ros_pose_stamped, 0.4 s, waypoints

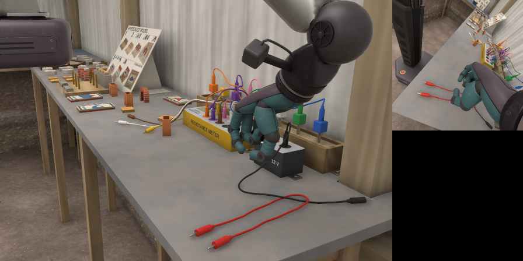R 358 -359 123, -14 1 -99, -1 100 1, 9, tips 17 30 106, 17 65 108, 7 43 74, -10 40 66, -21 39 60. Base. Camera 28 -824 352, 43 85 -31, 89 -45 1
pose: {position: {x: 0.3579, y: -0.3591, z: 0.1228}, orientation: {x: 0.007, y: -0.998, z: -0.003, w: 0.070}}
gripper: {position: 0.0092}
thumb: {thumb_x: 0.0172, thumb_y: 0.0298, thumb_z: 0.1063}
index: {index_x: 0.0175, index_y: 0.0649, index_z: 0.1078}
middle: {middle_x: 0.0067, middle_y: 0.0431, middle_z: 0.0737}
ring: {ring_x: -0.0098, ring_y: 0.0401, ring_z: 0.0658}
little: {little_x: -0.0210, little_y: 0.0394, little_z: 0.0595}
base: {forward: 0.0000, left: 0.0000, turn_left: 0.000}

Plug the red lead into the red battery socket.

pose: {position: {x: 0.3130, y: -0.3925, z: 0.0162}, orientation: {x: 0.110, y: -0.959, z: 0.030, w: 0.261}}
gripper: {position: 0.0106}
thumb: {thumb_x: 0.0166, thumb_y: 0.0290, thumb_z: 0.1064}
index: {index_x: 0.0175, index_y: 0.0654, index_z: 0.1080}
middle: {middle_x: 0.0067, middle_y: 0.0431, middle_z: 0.0738}
ring: {ring_x: -0.0098, ring_y: 0.0400, ring_z: 0.0658}
little: {little_x: -0.0207, little_y: 0.0394, little_z: 0.0596}
base: {forward: -0.0001, left: 0.0000, turn_left: 0.000}
